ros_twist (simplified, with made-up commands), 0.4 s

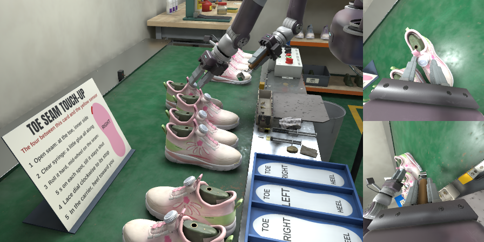R 410 -231 128, 50 63 -60, -37 -47 -80, 22. L 564 -4 103, 60 9 -79, -48 -75 -46, 36. Base. Camera 149 1017 512, 38 -81 -46, -91 -42 0

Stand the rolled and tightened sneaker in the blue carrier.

right_twist: {linear: {x: 0.000, y: 0.000, z: 0.000}, angular: {x: 0.00, y: 0.00, z: 0.00}}
right_gripper: {position: 0.012}
left_twist: {linear: {x: -0.007, y: -0.003, z: 0.007}, angular: {x: -0.06, y: -0.01, z: 0.08}}
left_gripper: {position: 0.036}
cmd_vel: {linear: {x: 0.000, y: 0.000}, angular: {z: 0.000}}
